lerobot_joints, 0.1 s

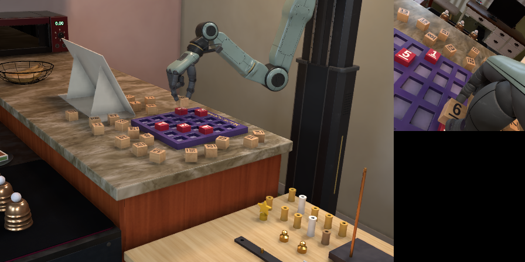R joints 24 8 121 14 -94 -11, 559 -128 99, 1 8 -100, 100 -10 0, 17, tips 20 32 149, 20 83 150, 8 54 78, -13 51 69. Torso joints 776. Base. Camera 1623 1278 585, -59 -73 -33, -78 62 4
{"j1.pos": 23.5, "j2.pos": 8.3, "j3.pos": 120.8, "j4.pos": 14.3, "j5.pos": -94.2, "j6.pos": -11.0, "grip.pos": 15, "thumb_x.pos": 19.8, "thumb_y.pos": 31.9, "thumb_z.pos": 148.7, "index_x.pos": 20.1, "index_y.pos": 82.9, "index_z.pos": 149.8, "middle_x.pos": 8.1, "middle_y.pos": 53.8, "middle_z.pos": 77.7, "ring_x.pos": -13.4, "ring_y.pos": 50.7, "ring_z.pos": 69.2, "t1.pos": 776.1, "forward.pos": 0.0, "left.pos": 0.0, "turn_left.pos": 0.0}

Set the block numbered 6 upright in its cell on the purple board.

{"j1.pos": 16.0, "j2.pos": 8.1, "j3.pos": 120.2, "j4.pos": 11.2, "j5.pos": -92.5, "j6.pos": -6.2, "grip.pos": 2, "thumb_x.pos": 19.7, "thumb_y.pos": 37.9, "thumb_z.pos": 147.6, "index_x.pos": 20.9, "index_y.pos": 76.9, "index_z.pos": 148.8, "middle_x.pos": 8.1, "middle_y.pos": 53.3, "middle_z.pos": 78.0, "ring_x.pos": -13.4, "ring_y.pos": 50.8, "ring_z.pos": 69.2, "t1.pos": 776.1, "forward.pos": 0.1, "left.pos": 0.0, "turn_left.pos": 0.0}
